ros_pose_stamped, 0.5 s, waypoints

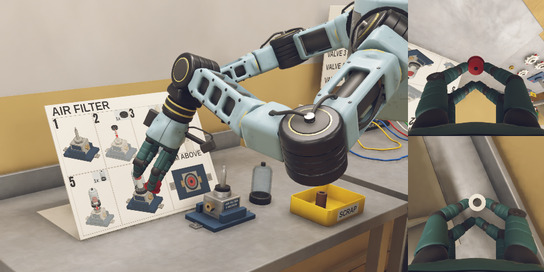R 628 -251 52, 44 28 -85, 54 -84 0, 20, tips 18 -16 130, 19 20 131, -19 4 127, -19 -7 127. L 484 252 187, 37 1 -93, 5 100 4, 20, tips 19 18 131, 19 -18 131, -19 -6 127, -19 5 127. Base. Camera 190 1329 585, 17 -95 -27, -98 -19 6
right_pose: {position: {x: 0.6281, y: -0.2507, z: 0.0520}, orientation: {x: -0.924, y: -0.270, z: -0.259, w: 0.074}}
right_gripper: {position: 0.0196}
right_thumb: {thumb_x: 0.0182, thumb_y: -0.0160, thumb_z: 0.1301}
right_index: {index_x: 0.0186, index_y: 0.0198, index_z: 0.1309}
right_middle: {middle_x: -0.0186, middle_y: 0.0044, middle_z: 0.1265}
right_ring: {ring_x: -0.0186, ring_y: -0.0074, ring_z: 0.1271}
left_pose: {position: {x: 0.4845, y: 0.2516, z: 0.1870}, orientation: {x: 0.027, y: 0.981, z: 0.013, w: 0.190}}
left_gripper: {position: 0.0201}
left_thumb: {thumb_x: 0.0185, thumb_y: 0.0179, thumb_z: 0.1308}
left_index: {index_x: 0.0186, index_y: -0.0185, index_z: 0.1308}
left_middle: {middle_x: -0.0186, middle_y: -0.0062, middle_z: 0.1267}
left_ring: {ring_x: -0.0186, ring_y: 0.0054, ring_z: 0.1268}
base: {forward: 0.0000, left: 0.0000, turn_left: 0.000}

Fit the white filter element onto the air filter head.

right_pose: {position: {x: 0.5171, y: -0.3166, z: 0.1283}, orientation: {x: -0.916, y: -0.300, z: -0.251, w: 0.082}}
right_gripper: {position: 0.0046}
right_thumb: {thumb_x: 0.0183, thumb_y: -0.0042, thumb_z: 0.1258}
right_index: {index_x: 0.0186, index_y: -0.0003, index_z: 0.1232}
right_middle: {middle_x: -0.0186, middle_y: -0.0032, middle_z: 0.1229}
right_ring: {ring_x: -0.0186, ring_y: 0.0008, ring_z: 0.1229}
left_pose: {position: {x: 0.4842, y: 0.2511, z: 0.1873}, orientation: {x: 0.027, y: 0.981, z: 0.014, w: 0.190}}
left_gripper: {position: 0.0056}
left_thumb: {thumb_x: 0.0182, thumb_y: 0.0038, thumb_z: 0.1258}
left_index: {index_x: 0.0196, index_y: 0.0055, index_z: 0.1198}
left_middle: {middle_x: -0.0186, middle_y: 0.0026, middle_z: 0.1225}
left_ring: {ring_x: -0.0186, ring_y: -0.0043, ring_z: 0.1219}
base: {forward: 0.0000, left: 0.0002, turn_left: 0.000}
